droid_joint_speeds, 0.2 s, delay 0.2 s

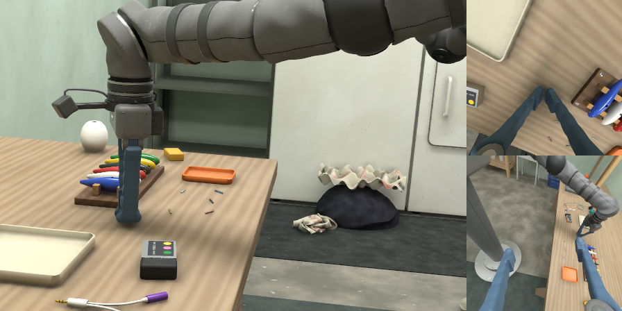R joints 21 50 4 122 -110 118 -105, 396 -222 308, 2 79 -62, 91 24 34, 124. L joints 68 3 -69 35 92 -99 -100, 681 93 17, -1 0 -100, 34 -94 0, 5. Camera 439 1130 362, 9 -97 -23, -99 -10 6

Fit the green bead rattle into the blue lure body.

[0.00, 0.00, 0.00, 0.00, 0.00, 0.00, 0.00, 0.00, 0.00, -0.02, 0.00, -0.05, -0.01, 0.02, -0.03, 0.94]
